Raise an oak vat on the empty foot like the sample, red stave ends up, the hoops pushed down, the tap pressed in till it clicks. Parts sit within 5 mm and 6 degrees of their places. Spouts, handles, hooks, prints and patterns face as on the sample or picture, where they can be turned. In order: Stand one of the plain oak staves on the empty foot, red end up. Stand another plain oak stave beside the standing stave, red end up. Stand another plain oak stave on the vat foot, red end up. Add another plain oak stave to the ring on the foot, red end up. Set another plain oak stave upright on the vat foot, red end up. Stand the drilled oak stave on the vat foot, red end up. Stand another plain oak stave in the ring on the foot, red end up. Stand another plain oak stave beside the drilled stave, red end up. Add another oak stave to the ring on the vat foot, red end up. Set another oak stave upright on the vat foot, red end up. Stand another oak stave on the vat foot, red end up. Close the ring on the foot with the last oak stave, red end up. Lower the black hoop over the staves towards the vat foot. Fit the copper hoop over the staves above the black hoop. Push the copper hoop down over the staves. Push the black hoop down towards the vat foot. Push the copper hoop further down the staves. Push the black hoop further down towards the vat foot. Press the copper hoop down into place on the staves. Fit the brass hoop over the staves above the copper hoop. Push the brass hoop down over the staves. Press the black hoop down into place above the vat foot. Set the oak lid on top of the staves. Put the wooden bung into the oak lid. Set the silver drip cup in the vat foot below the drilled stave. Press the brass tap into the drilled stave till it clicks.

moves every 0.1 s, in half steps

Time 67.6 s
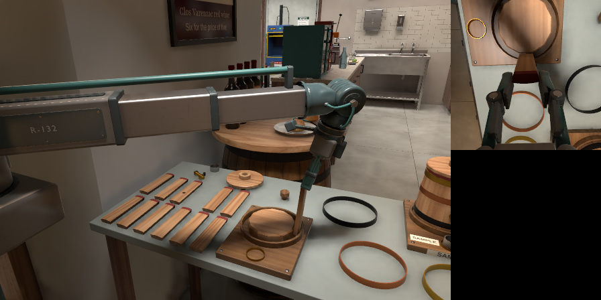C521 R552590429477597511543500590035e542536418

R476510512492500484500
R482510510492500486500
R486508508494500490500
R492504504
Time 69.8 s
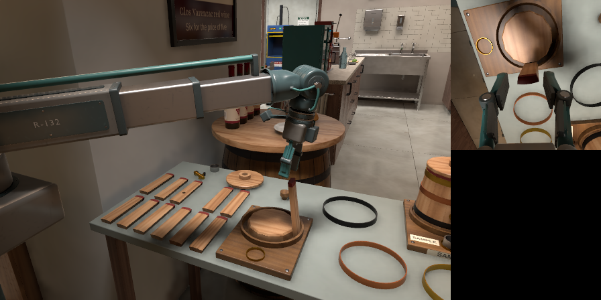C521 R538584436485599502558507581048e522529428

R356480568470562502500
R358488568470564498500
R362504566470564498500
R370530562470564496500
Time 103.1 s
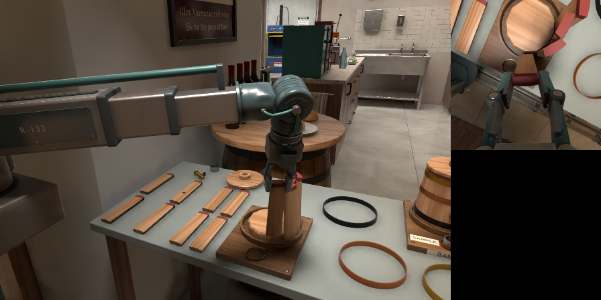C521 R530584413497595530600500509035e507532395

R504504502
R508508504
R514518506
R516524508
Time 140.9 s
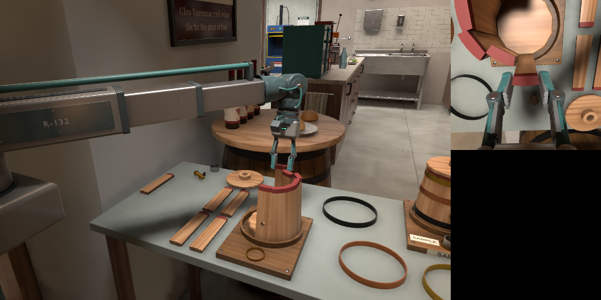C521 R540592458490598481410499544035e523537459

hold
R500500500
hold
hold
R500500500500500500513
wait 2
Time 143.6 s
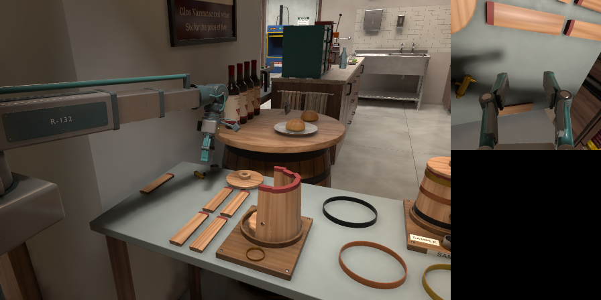C521 R480605506485594469487467406048e474549503

R384556592512400538500
R384556594512402538500
R384556594512402540500
R384556594514402540500
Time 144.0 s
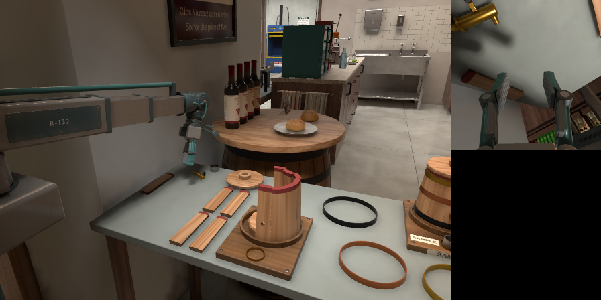C521 R460615522483592466547477415048e458558518

R384556592514402542500
R394550584514412538500
R412542570510428532500
R440528548508452522500
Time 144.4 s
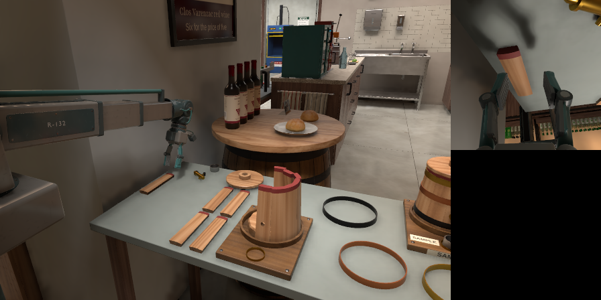C521 R443623535481591463585496447048e444566533

R468516524504474514500
hold
R498500502
hold
hold
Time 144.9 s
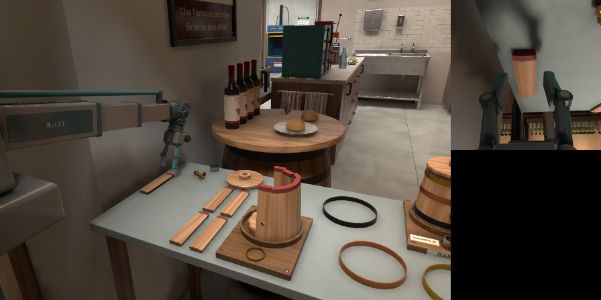C521 R440624537480591463588500453048e441568536

hold
R500506500
R500514500
R498530500
R498542500500498500500
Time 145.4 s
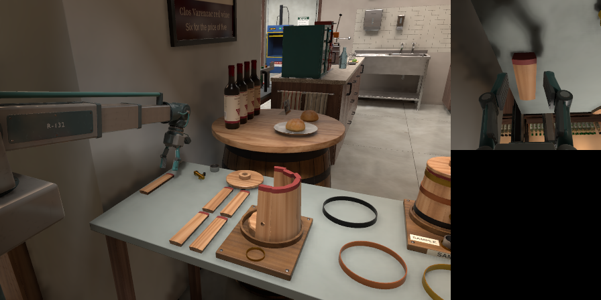C521 R440627537480591463588500453048e441570536

R498544502
R498538502
R500524500
R500512500
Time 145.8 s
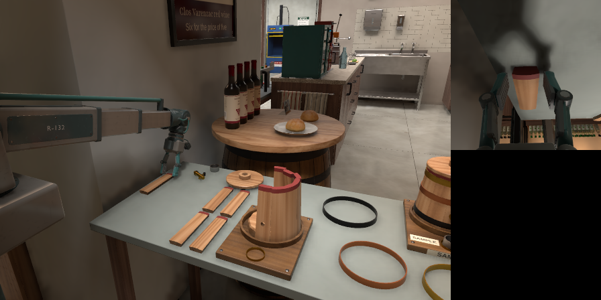C521 R440633537480590462589500454048e441576537

hold
hold
R500500500502500498486
hold
R500500500500500500500
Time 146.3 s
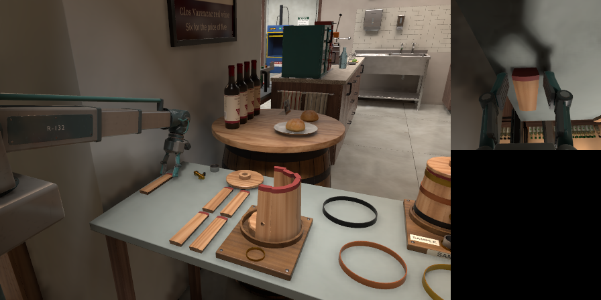C521 R440633537481591463589500454047e440576536

hold
R500500500
R500500500500500500500
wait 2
R500492498
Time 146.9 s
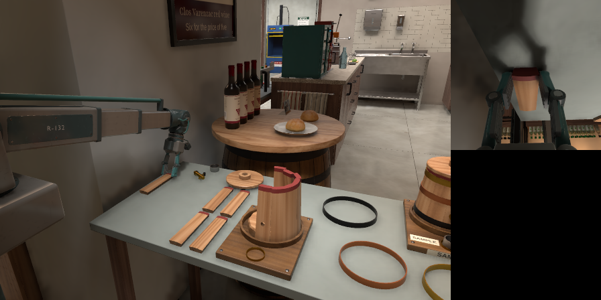C521 R440633537481591463589500454036e440576537

R498480496
R496458492
R492436486
R488420478
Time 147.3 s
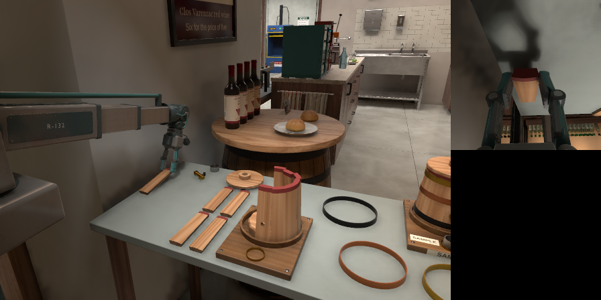C521 R439626536481591463589500454036e440571535

R484414468
R480416460
R476422452
R474430450
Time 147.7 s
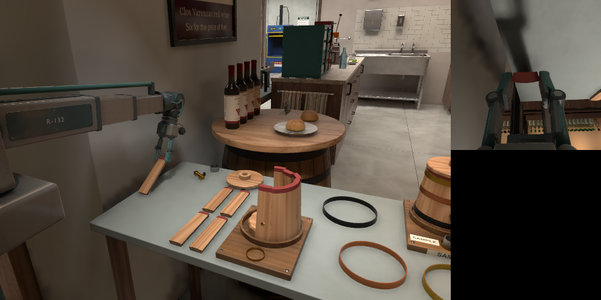C521 R436612529481591463589500454036e437559529

R472442450
R476456458
R482470466
R488480478
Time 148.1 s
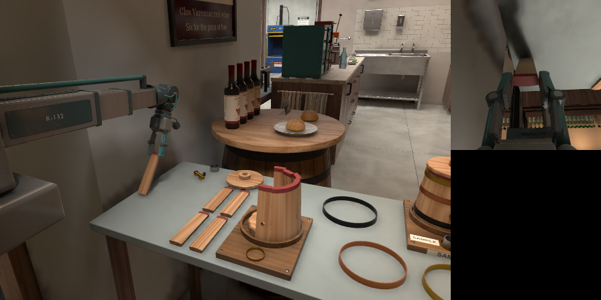C521 R432605522481591463589500454036e433552521

hold
R498496494
hold
R500500500500500500490
R500500500500500500490
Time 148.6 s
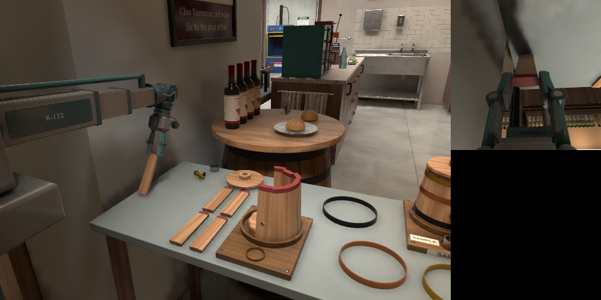C521 R432604521481591463589500454036e432550520

R500500500500500500490
hold
hold
hold
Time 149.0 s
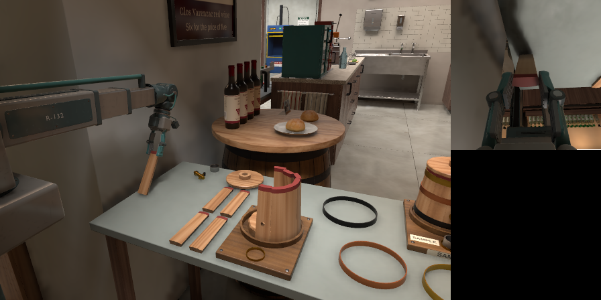C521 R432604521481591463589500454035e432550520

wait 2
R500486496502500498500
R504470490504500496500
R510444476508502494500
R522428460510504490500
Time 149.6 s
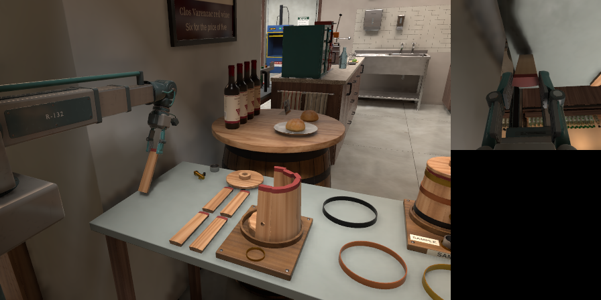C521 R432600520482592465589499454035e432546517

R542426436514508486500
R562434416516510482500
R580450398518514480500
R590462388518514480500
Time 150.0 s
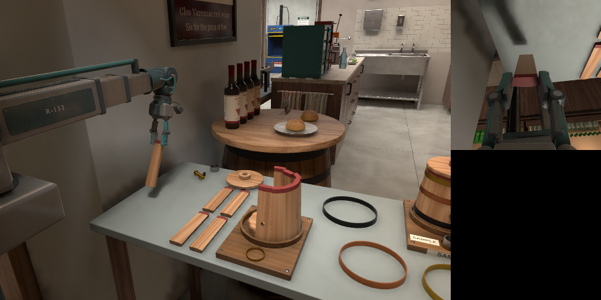C521 R441588507489596474586496449035e435535500

R594474384518516480500
R596482382518516478500
R596486380518516478500
R596488380520516478500
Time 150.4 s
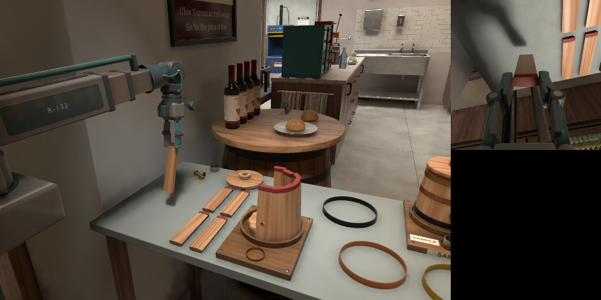C521 R457585488498599486580493440035e442530477

R596490378520518480500
R596494378520518482500
R596496378520518482500
R596496380520518482500
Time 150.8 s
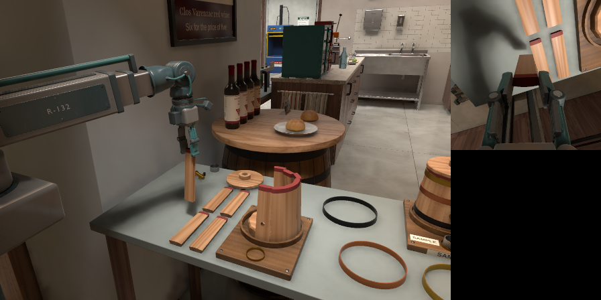C521 R474583468508600498573493432035e450529453

R596496380522518482500
R598498380522518482500
R598500380522518484500
R598502380520518484500
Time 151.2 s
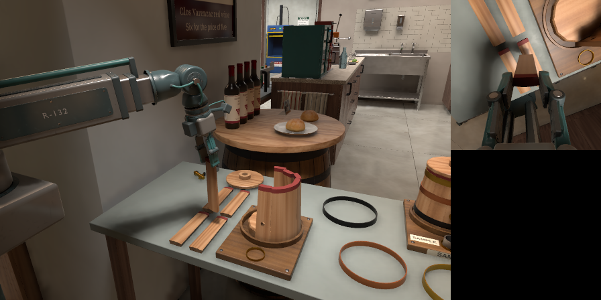C521 R490583448518598510565496424035e457530431

R594504388518516486500
R586506400516514490500
R570506426510510494500
R554506450
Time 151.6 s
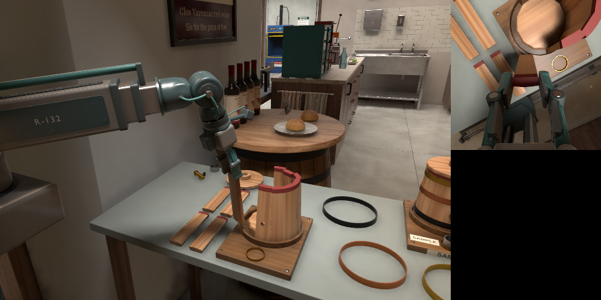C521 R504584430524595518558500418035e466532414

R532504474500504498500
hold
hold
hold
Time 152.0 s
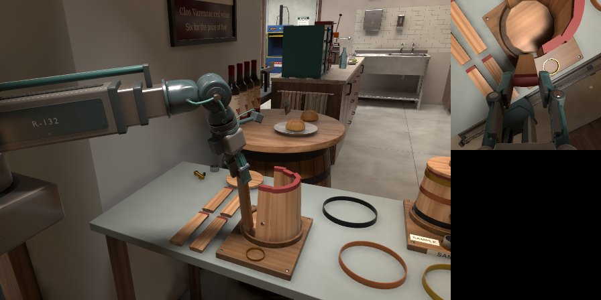C521 R508584427526595517557500418035e470532412

hold
R504504498
R508508496
R512516492
R514524490
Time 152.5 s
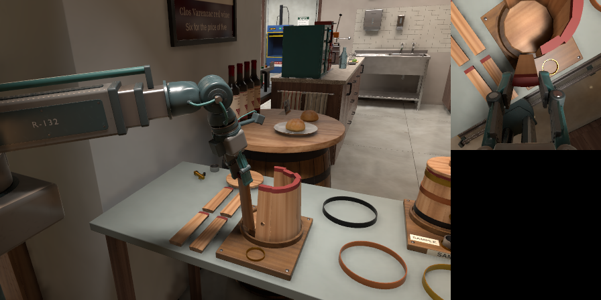C521 R509585427526595517556500417035e471533411

R514528492500500502500
R512528498498500504500
R514526504496500508500
R516522510492500512500
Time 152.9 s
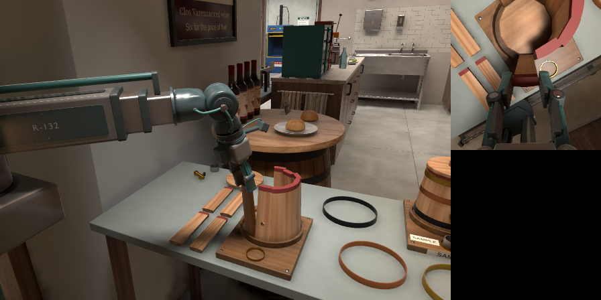C521 R512590426524596516556500417035e474536411

R516516510492500512500
R512512508494500510500
R506506504
R502504502
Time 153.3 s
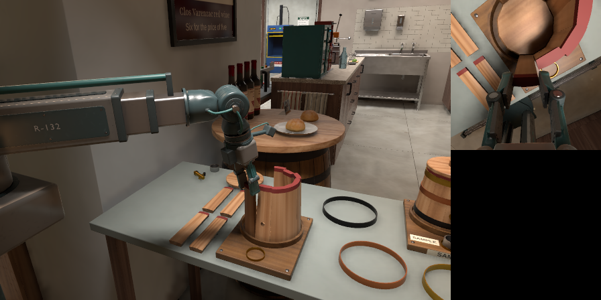C521 R514592427518598513556501417035e479538414

hold
hold
hold
R500500500500500500513
hold
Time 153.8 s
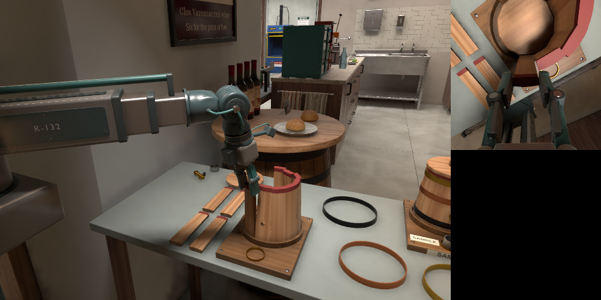C521 R514593427518598513556501417036e479538414

hold
hold
hold
hold
